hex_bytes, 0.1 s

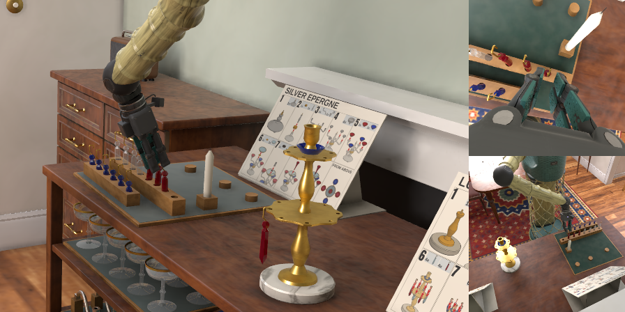R -157 525 1843, 36 91 21, 51 0 -86, 22. Base. Camera 657, 2 26 96, 100 -7 0

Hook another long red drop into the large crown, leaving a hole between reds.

800800800800800800FFF800800800
